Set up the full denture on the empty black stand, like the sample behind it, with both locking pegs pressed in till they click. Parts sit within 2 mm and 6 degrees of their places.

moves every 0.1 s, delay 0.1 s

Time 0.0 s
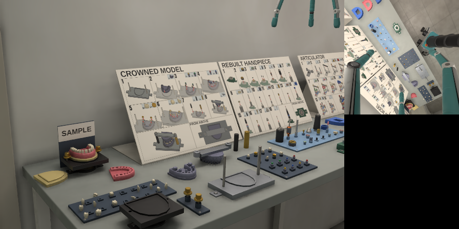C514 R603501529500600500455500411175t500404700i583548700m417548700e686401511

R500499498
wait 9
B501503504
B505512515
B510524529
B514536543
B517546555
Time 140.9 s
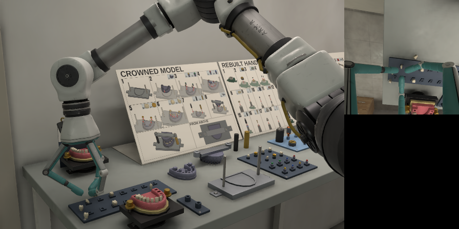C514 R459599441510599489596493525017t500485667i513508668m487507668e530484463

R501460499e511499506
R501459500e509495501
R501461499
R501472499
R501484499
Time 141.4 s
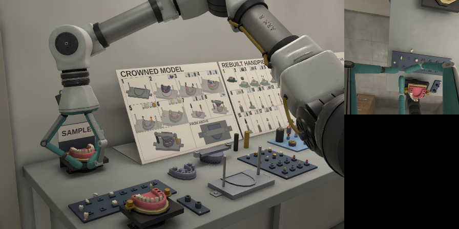C514 R459583441510599489596493525017t500485667i513508668m487507668e536481464

hold
hold
hold
R502499499t500500501i501500500
Rt500490511i508504510m492505510
Rt500465527i529516527m471517527
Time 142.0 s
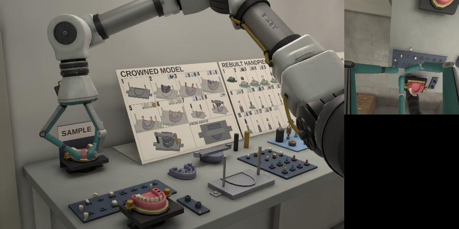C514 R459579441511599489596492525017t500485667i513508668m487507668e537480463

Rt500439529i553530530m447531530
Rt500440517i557533517m442533517
Rt500465505m463521504
Rt500482499i516510499m484509499
hold
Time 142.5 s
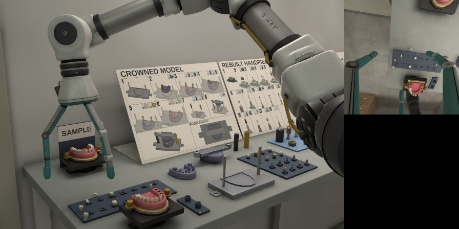C514 R459579441511599489596492525169t500411700i579545700m420546700e537480463

Ri501501500
R501499499499500499500t500503500i498498500m502499500
R499499500495500496500t500509500i493495500m507496500
R498499502491501492500t500512500i490494500m510494500
R496500503489501490500t500511500i490495500m510495500
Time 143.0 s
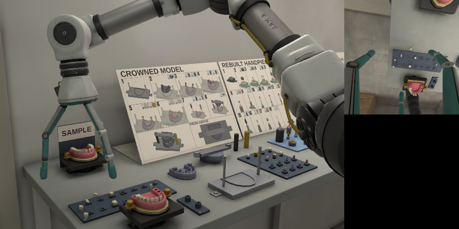C514 R459579441512598487596491526171t500409700i580546700m420546700e536481463

R496500504488501488500t500512500i491495500m509495500
R497500503487501488500t500512500i491495500m509495500
R497500503487501488500t500511500i491495500m509494500
R497500504487501488500t500511500i491495500m509494500
R497500504487501488500t500511500i491495500m509495500
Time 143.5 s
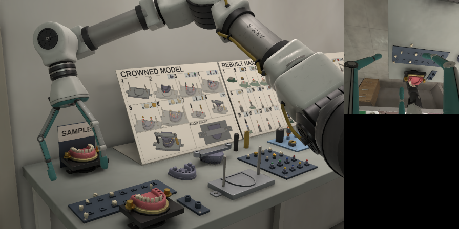C514 R458579442528591470594480527132t500429700i564537700m436537700e526489464

R497500503487501488500t500511500i491495500m510495500
R497501503487501488500t500512500i491494500m510495500
R497501502487501487500t500512500i491494500m510494500
R498501502488500488500t500512500i490494500m510494500
R499501501492500491500t500512500i490495500m510494500
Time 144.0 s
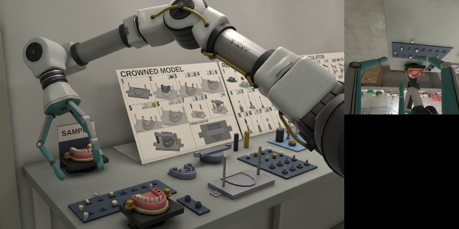C514 R457579443542578453590469530096t500449700i549528700m452528700e515501462

Rt500512500i490494500m510494500
Rt500512500i490494500m510494500
Rt500512500i489494500m511494500
Rt500513500i489494500m511494500
Rt500513500i489494500m511494500
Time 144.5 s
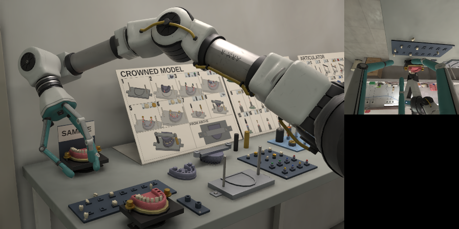C514 R457579443548571448588464533058t500469700i533519700m468518700e510507461

Rt500513500i489494500m511493500
Rt500506500i489493500m511493500
Rt500503499i497498499m503498499
Rt500512496i486492495m513493495
Rt500501500i496498500m503498500
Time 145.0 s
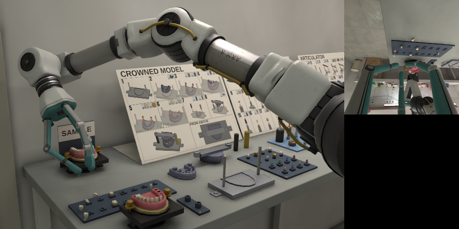C514 R457579443548571448588464533022t500484700i517509700m484509700e510507461

Rt500503499i493496498m507496498
Rt500494502i503502502m497502502
Rt500497501i502501501
Rm497502502
hold
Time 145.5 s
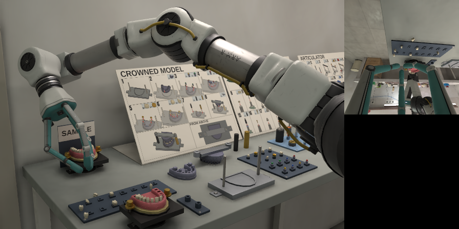C514 R457579443548571448588464533014t500487699i512507699m489507699e510507461

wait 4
R503513499
R503527499
R502540499
R501540499
R501529498
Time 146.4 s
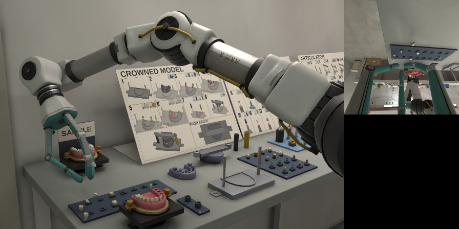C514 R457586443548571448587464533015t500486699i512507699m488507699e509510461

hold
hold
R502499499
hold
hold
R502503499
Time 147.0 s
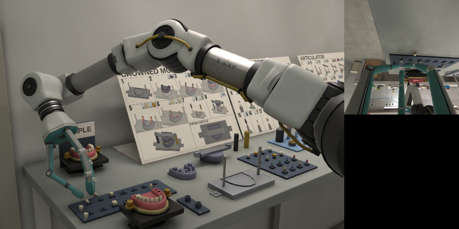C514 R457594443548571448588464533015t500486699i512507699m488507699e507513461

R502508498
R502510498
R502509498
R502507499
R502505499
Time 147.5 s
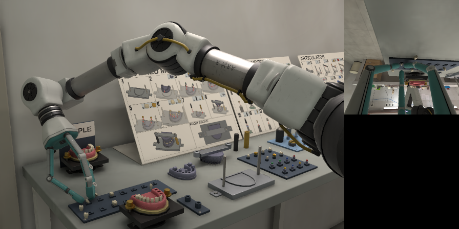C514 R457597443548571448588464533015t500486699i512507699m488507699e507514461

hold
hold
hold
R502500499500500500500t500503501i497498501m504497500
hold
Rt500504500i496497500m504497500
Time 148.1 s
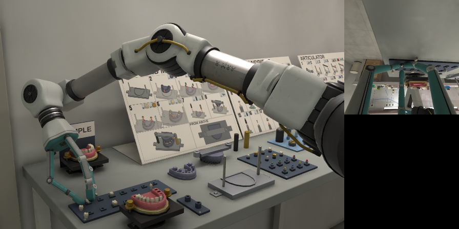C514 R457598442548571448588465533013t500488699i511507699m489507700e507515461

Rt500505500i495497500m505498500
Rt500505500i495496500m505498500
R502499499t500501500i499498499m505498500
Rt500501499i498497498m501499499
hold
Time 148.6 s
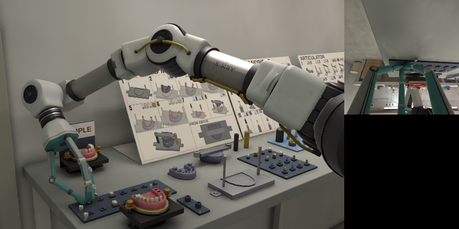C514 R457598443548571448588465533002t500493700i507506701m495503700e507515461

Rt500503499i497496499m501499499
hold
hold
R502497499
R502495499
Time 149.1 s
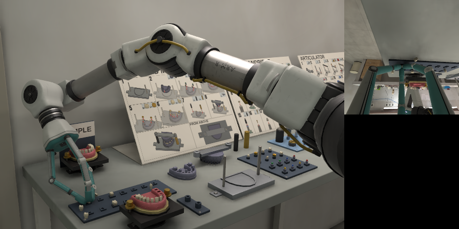C514 R457598443548571448588465533002t500492699i507506700m496503699e507515461

R502493499
R502491498
R502489498
R502488499
R501490499
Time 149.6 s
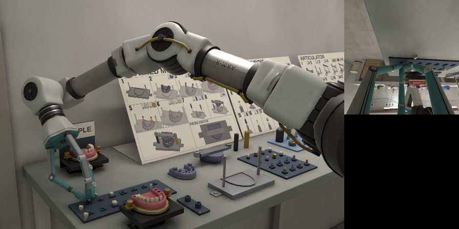C514 R457596443548571448588465533002t500492700i507505700m496503699e507514461

hold
hold
hold
hold
R502494499505507495500
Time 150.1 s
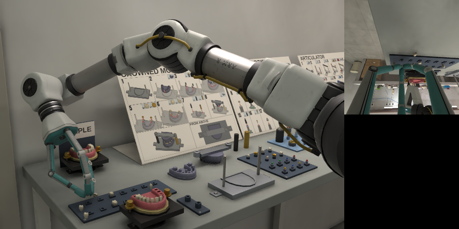C514 R457594443548571448588465533002t500492700i507505700m496503699e507513461

R502491500510515490500
R501491500517526483500
R501493501522533479500
R500496501525537475500
R500497502526539474500
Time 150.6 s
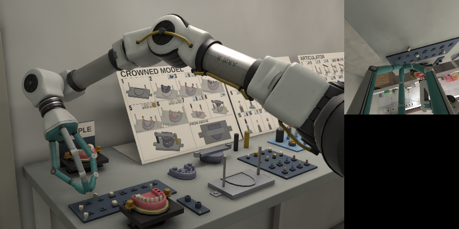C514 R457592443546571448583444498002t500492700i507505700m496503699e508510460

R500498501526541473500
R500498501527542473500e496497494
R501498502527542473500
R501498502526542473500e497503500
R501498502526542472500e498504499
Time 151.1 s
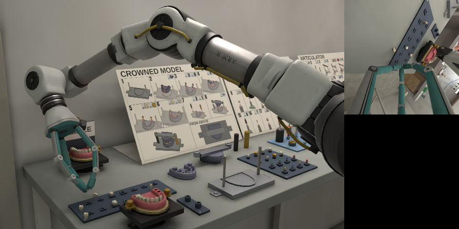C514 R456592444544574448537433436002t500492700i507505700m496503699e507506457

R500498501525543472500e499508503
R500499501525543472500e500507502
R500499501525543473500e500506503
R501498502525543473500e499503501
R501498502524543473500e499504501
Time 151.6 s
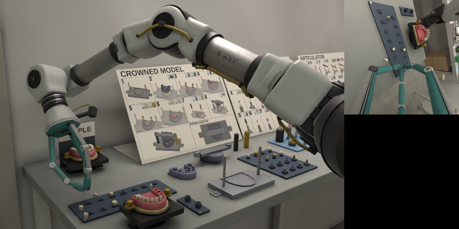C514 R455592445542575449465461415002t500492700i507505700m496503699e508505458

R501499501524543473500e499505501
R500500501523543473500e499506501
R500499501522542474500e499505501
R500500502521540476500e499506502
R500503501517534479500
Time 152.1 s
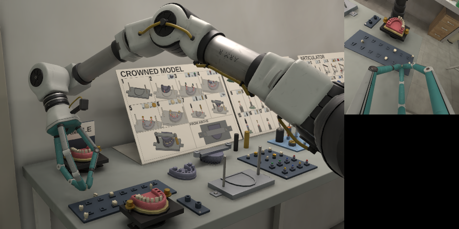C514 R455592446539576449415510449002t500492700i507505700m496503699e509504459

R501508501513526484500
R501514500508516490500
R502516499
R502513499
R502506499501501500500
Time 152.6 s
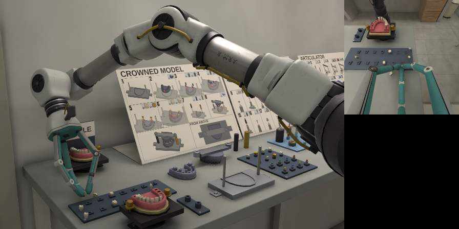C514 R454597447538577449408532479002t500492700i507505700m496503699e508505458

hold
hold
hold
hold
R501500498
R501500498
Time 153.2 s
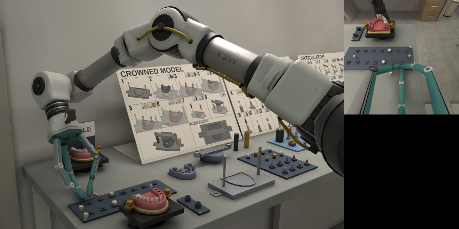C514 R454598447538577449408532480002t500492700i507505700m496503699e508506458

R501501498
R501501499
R501501499
R501501499
R501501499
